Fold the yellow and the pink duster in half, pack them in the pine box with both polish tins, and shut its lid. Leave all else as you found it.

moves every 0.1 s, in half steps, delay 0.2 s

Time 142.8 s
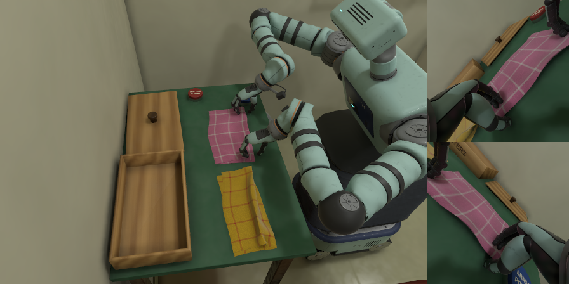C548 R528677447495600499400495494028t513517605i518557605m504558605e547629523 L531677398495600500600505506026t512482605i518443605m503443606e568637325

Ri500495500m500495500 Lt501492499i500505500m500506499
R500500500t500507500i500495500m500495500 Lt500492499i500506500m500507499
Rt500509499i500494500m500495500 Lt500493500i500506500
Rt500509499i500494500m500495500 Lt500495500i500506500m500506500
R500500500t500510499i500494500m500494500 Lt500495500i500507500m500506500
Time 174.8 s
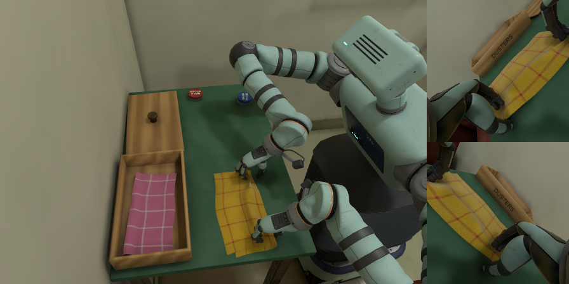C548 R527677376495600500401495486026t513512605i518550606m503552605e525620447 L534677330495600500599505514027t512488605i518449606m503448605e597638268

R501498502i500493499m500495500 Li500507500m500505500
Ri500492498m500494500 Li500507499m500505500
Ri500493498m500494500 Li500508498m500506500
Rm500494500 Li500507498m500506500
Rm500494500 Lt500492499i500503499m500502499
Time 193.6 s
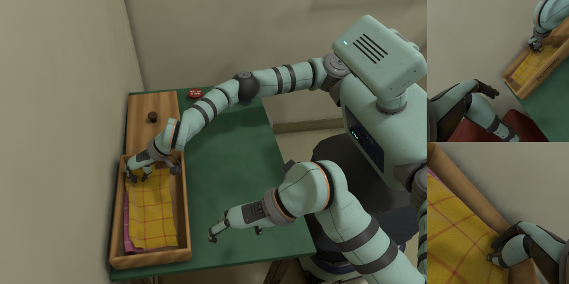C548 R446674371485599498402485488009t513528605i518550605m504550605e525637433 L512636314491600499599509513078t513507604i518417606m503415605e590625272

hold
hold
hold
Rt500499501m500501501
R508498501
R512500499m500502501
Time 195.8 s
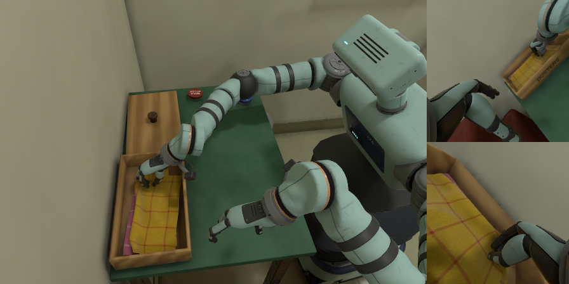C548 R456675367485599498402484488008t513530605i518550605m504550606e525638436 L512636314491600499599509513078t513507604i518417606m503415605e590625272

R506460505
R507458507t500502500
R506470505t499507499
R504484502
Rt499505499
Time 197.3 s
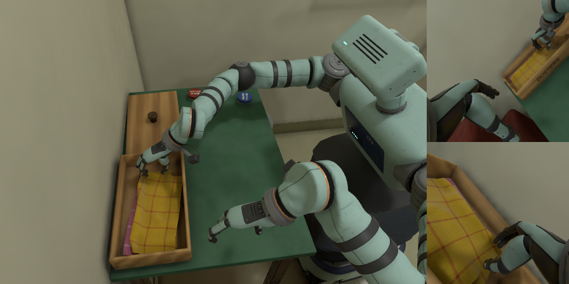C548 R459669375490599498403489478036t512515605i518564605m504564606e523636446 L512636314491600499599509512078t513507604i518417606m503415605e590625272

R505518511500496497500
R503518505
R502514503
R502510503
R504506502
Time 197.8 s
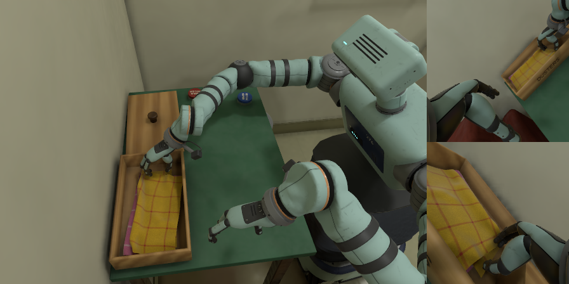C548 R460674378493600498404492474037t512515605i518564605m504564606e523639450 L512636314491600499599509513078t513507604i518417606m503415605e590625272

hold
R501500502
hold
hold
hold
R500500500506500501500t500493500i500506500m500506500
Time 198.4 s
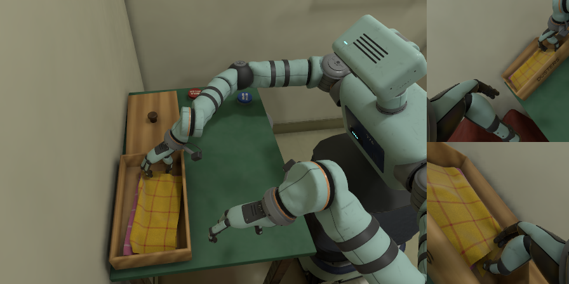C548 R460675378493600498404492474037t512515605i518564605m504564605e523640450 L512636314491600499599509512078t513507604i518417606m503415605e590625272

R499502498516502501500t501486499i500513500m500513499
R499502498520502501500t501478499i500521499m500521499
R496502498517502500500t501474497i500524497m500523497
R496502498512502499500t501476496i500519496m500518497
R497500500506502501500t501483495i500511497m500503500
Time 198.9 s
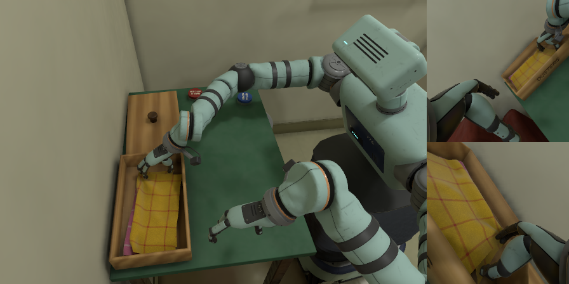C548 R459675377493599510403496474073t513498605i518584605m503584605e523638444 L512636314491600499599509513078t513507604i518417606m503415605e590625272

R497498502501502502500t501491497i500500501m500497502
R495498503t500497499i500492503m500494502
R496498501500502500500t499506502m500497501
R496500501500504500500t499513505i500491503m500496501
R496502501t500520506i500488503m500495501
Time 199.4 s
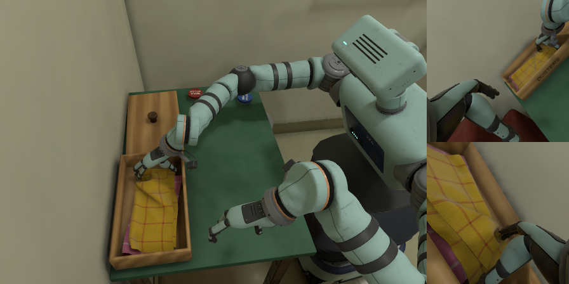C548 R457676377493599513403496476080t513483601i518589604m504586605e524638441 L512636314491600499599509513078t513507604i518417606m503415605e590625272

R496502501499502498500t500522505i500485502m500492500
R497504502t501516503i500488501m500495500
R496506501500502500500t501509502i500493501
R494506502t501504501i500499500
R496504501500502500500t502501500i500501499
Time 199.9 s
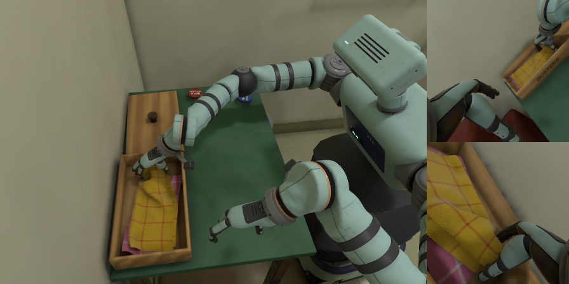C548 R456675377494599513402497478064t511500606i518575607m504578606e524637438 L512636314491600499599509512078t513507604i518417606m503415605e590625272

Rt502500500i500503499m500501500
R500504503t502498499i500504499
hold
hold
hold
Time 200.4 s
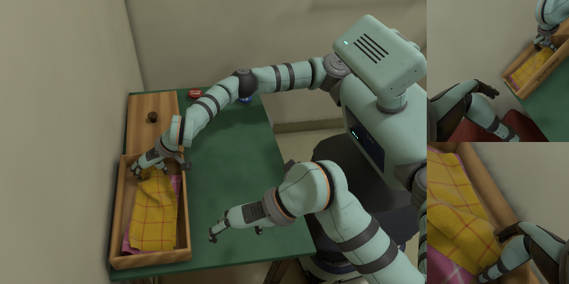C548 R455675377495599513402497479067t511498605i517577606m504579606e524637437 L512636314491600499599509512078t513507604i518417606m503415605e590625273

R502498503m500499500
R502492503
R501480502
R503468500t501500500
R504460499497502502500
R503456500493502505500t500497500i500506500m500506500
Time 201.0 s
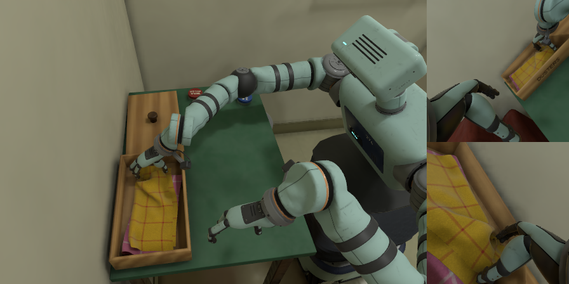C548 R455672376494599513402497479068t512498605i517578606m504578606e524636437 L511636314491600499599509513078t513507604i518417606m503415605e590625272

R500452497490502507500
R499450496487504506500i500505500
R500460497491504504500
R502472499493502505500
hold
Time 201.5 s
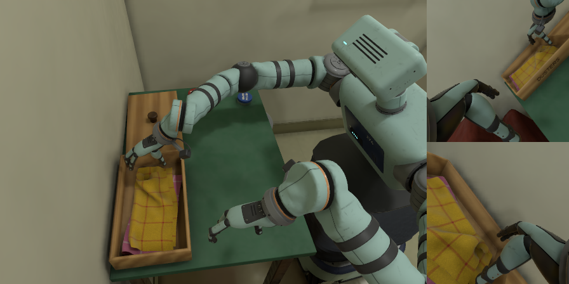C548 R454661375490599505402491482077t512495605i518584606m504584606e524631438 L512636314491600499599509513078t513507604i518417606m503415605e590625272

hold
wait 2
R504496502
R504498502
hold
hold
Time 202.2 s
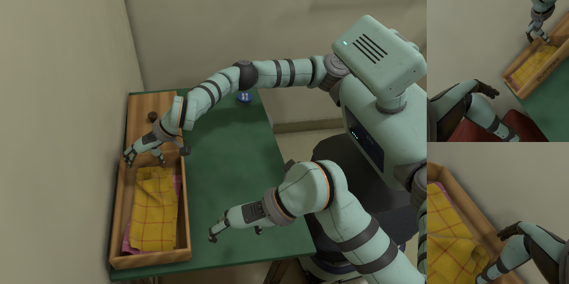C548 R454659374488599503402489483077t512495605i518584606m504584606e524631438 L512636314491600499599509512078t513507604i518417606m503415605e590625272

hold
R509492520t500498500i500502500m500502500
R516488543499500498500
R522484570499500496500
R527482594499502496500e498494592
R529482604499502496500
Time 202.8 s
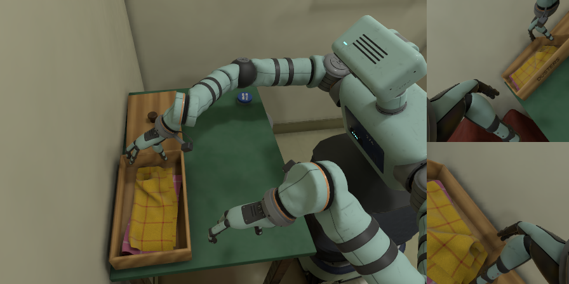C548 R456658380489599503402490483080t512493604i518585606m504586606e523631449 L512636314491600499599509512078t513507604i518417606m503415605e590625272

R532486607498502494500
R533492606
R533500606501502494500
R532504607500502493500
R532504607500502493500
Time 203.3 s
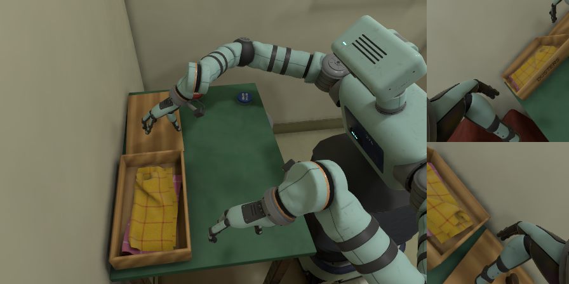C548 R464655408491600502402492484080t512493604i518584606m504586606e529630478 L512636314491600499599509512078t513507604i518417606m503415605e590625272

R532504607500502493500
R532504607
R532502607499502496500
R532504607498502494500
R533504606498502494500
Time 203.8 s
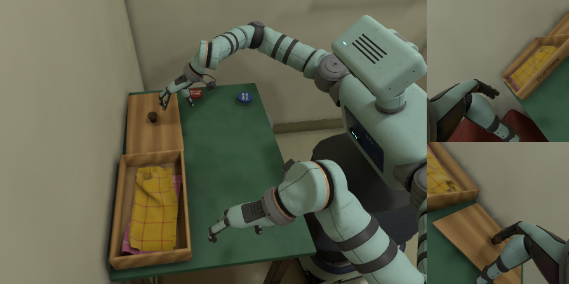C548 R473657438496600501401496486080t512493604i517584606m504586606e545627502 L512636314491600499599509512078t513507604i518417606m503415605e590626272

R532506605501502494500 L503498500
R528514592
R524522576
R517522552499500498500
R509518530
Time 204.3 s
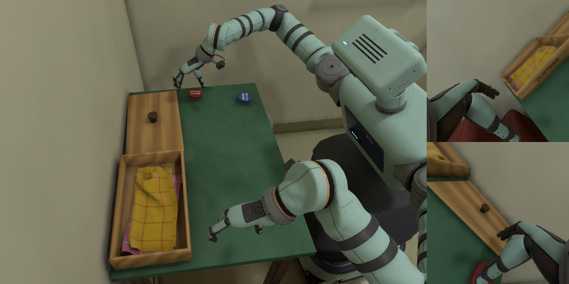C548 R481661465499600500401499487080t512493604i517584606m504586606e565619515 L512636314491600499599509512078t513507604i518417606m503415605e590626272

R505508514
hold
hold
hold
hold
R502496499
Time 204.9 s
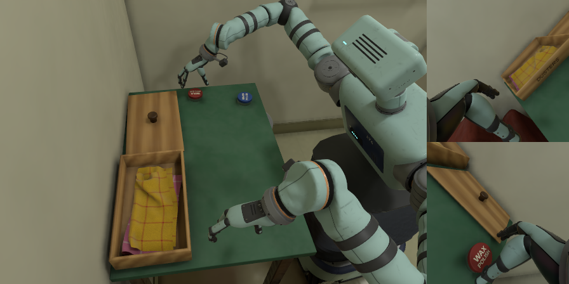C548 R483664471500600500401500487080t512493604i517584606m504586606e568617516 L512636314491600499599509512078t513507604i518417606m503415605e590626272

R500496497
hold
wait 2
R503508500t500504500i500498499m500496499
R504520499
R503534498i500499499m500495500
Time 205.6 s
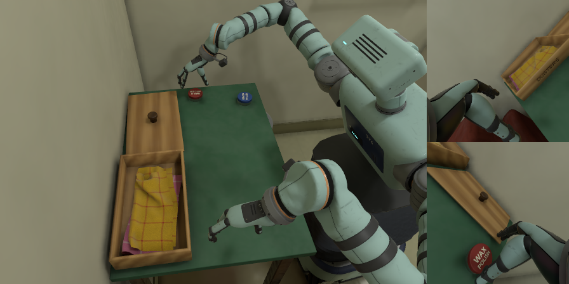C548 R483665470500600500401500487079t512493604i517584606m504586606e568618516 L512636314491600499599509512078t513507604i518417606m503415605e590626272

R502544499m500494500
R503536500t500502499i500503498m500494500
R503522500t500501499i500504498m500495500
R502508499t500504500i501508498m500495500
Rt500505500m500495500
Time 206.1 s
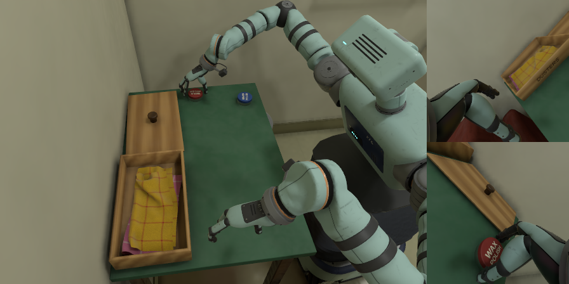C548 R483675470500600500401500487067t513498604i517579607m504577605e567620516 L512636314491600499599509512078t513507604i518417606m503415605e590626272

Rt500505500m500495500
Rt500505500i500503499m500495500
Rt500505500m500495500
Rt500505500m500495500
Rt500501500m499500500
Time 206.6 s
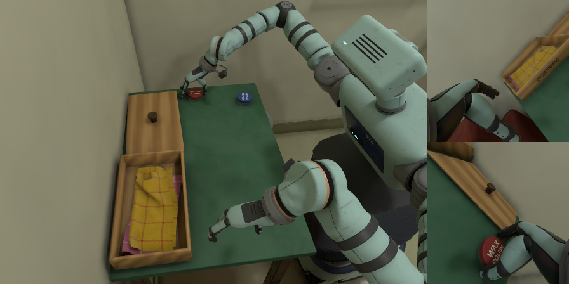C548 R483676470500600500401500487061t513505604i518587605m504570605e567620516 L512636314491600499599509512078t513507604i518417606m503415605e590626272

Rt500505500i500497501m500499500
Rt500509500i500494502m500497500
Rt500513500i500492502m500495499
Rt500511499
Ri500496501m500493499
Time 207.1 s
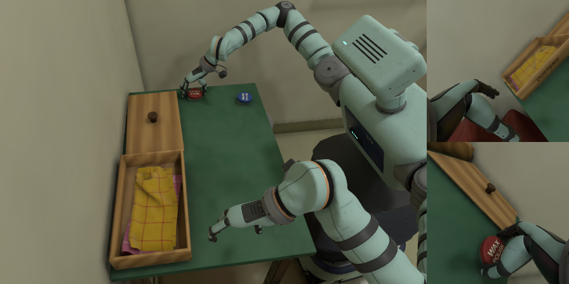C548 R483676470500600500401500487055t513508605i518581607m503570605e567620516 L512636314491600499599509512078t513507604i518417606m503415605e590626272

Rm501491498
R503496500i500498500m501490498
hold
hold
Rt499510500i500499500m500491499
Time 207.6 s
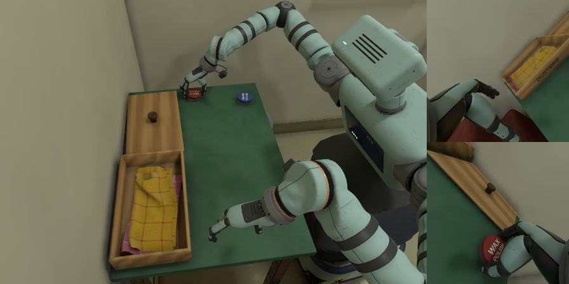C548 R483676470500600500401500487051t514509604i518576607m503570605e567620516 L512636314491600499599509512078t513507604i518417606m503415605e590626272

R502494499
R502486499
R501474494
R499460481
R496452463
R491458443501500502500t498509499m501490499
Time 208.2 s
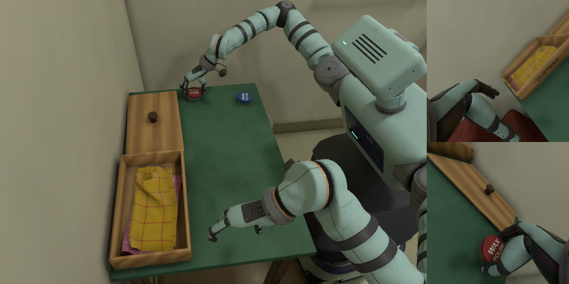C548 R482672469500600500401500487050t513510605i518575607m503571605e566620516 L512636314491600499599509512078t513507604i518417606m503415605e590626272

R489468422500500503500e440530471
R487476412500500503500e434530458
R488478406500500503500e429524452
R488478406500500503500e428528443
R488478406500500503500e432524438
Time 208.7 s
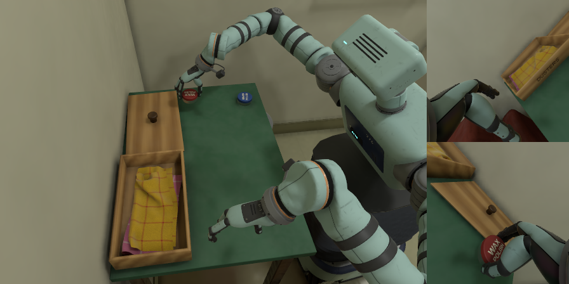C548 R479664450498600500401498487051t512509605i518575607m503570606e551626508 L512636314491600499599509513078t513507604i518417606m503415605e590626272

R490480406500500503500e437514432
R490480406500500503500
R490480406500500503500
R489482408500500503500
R488482406498500504500
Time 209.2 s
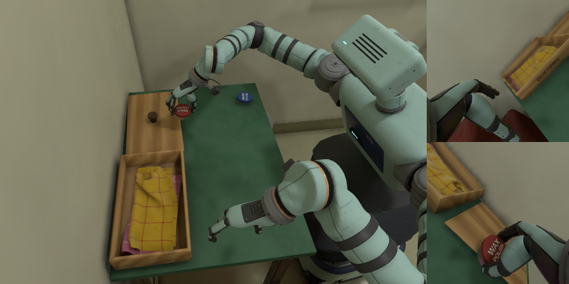C548 R475659426497600500401497488051t512509605i518575607m503570606e538629494 L512636314491600499599509513078t513507604i518417606m503415605e590625272

R488482406
R486486407500500503500
R486490407
R486494407500498503500
R484496408498498504500
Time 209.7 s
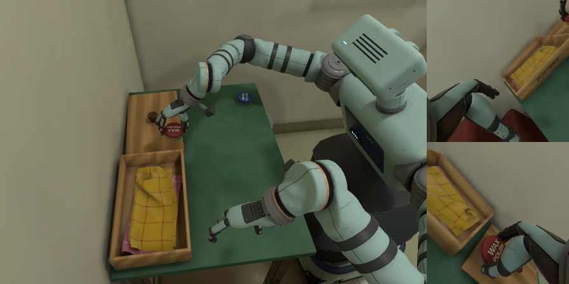C548 R471655400496600500401496488051t512509605i518575607m503570606e526629470 L512636314491600499599509513078t513507604i518417606m503415605e590625272

R483496409498500504500
R482496408
R482496408
R484498411498500504500
R486504422
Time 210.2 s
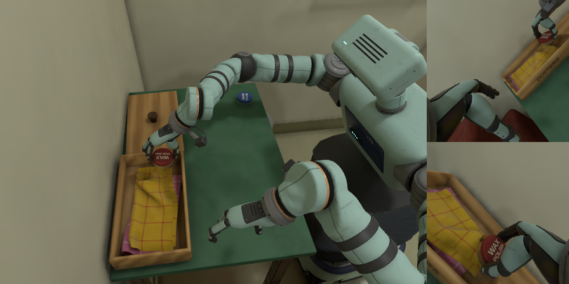C548 R465655371495600500401495488051t512509605i518575607m503570606e525628436 L512636314491600499599509513078t513507604i518417606m503415605e590625272

R487514436
R492532461
R498548487
R498550501
R501542504
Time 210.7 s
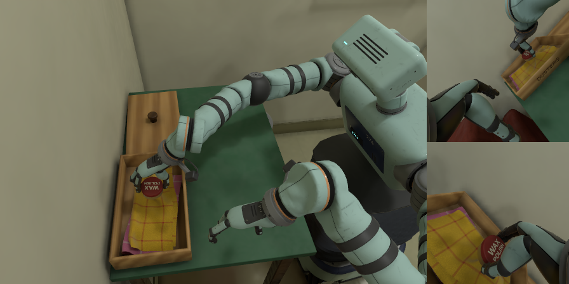C548 R461661353494600500401494488051t512509605i518575607m503570606e531630417 L512636313491600499599509513078t513507604i518417606m503415605e590625272

R503534505
R505526504
R503518505
R503510505
hold
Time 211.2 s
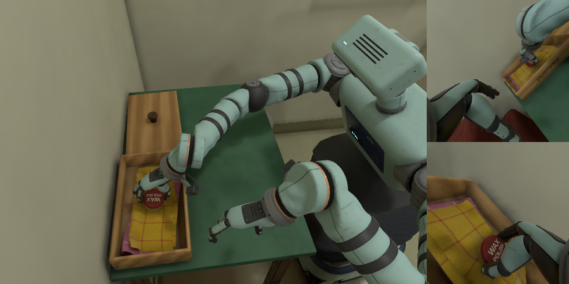C548 R461672353493600499401493488051t512509605i518575607m503570606e530635418 L512636314491600499599509513078t513507604i518417606m503415605e590625272

hold
hold
hold
R503498505
R506498508
R506496508
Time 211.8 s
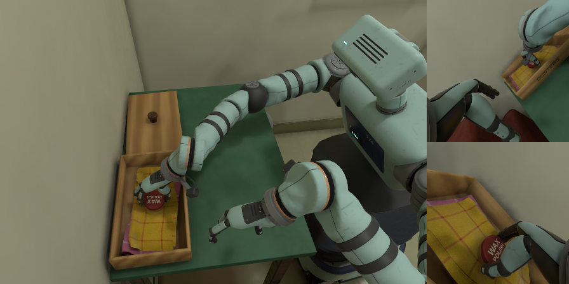C548 R461673353493600499401493488051t512509605i518575607m503570606e530636418 L512636314491600499599509513078t513507604i518417606m503415605e590625272

R505496507
hold
hold
Rt500507500m500493499
R505494504t500502500m500498500
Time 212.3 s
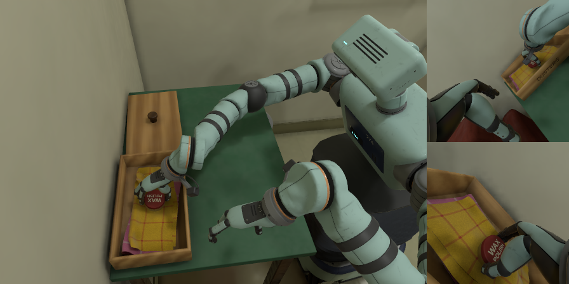C548 R461673354493600499401493488051t512509605i518575607m503570606e530636419 L512636314491600499599509512078t513507604i518417606m503415605e590625272

Rt500499500i500501500m500501500
R503492505t500499500i500502500m500502500
Rt500498500i500503500m500502500
R505492504t500498500i500503500m500502500
R505482504t500492500i500504499m500508500
R502468503t500486499i500507498m500513499
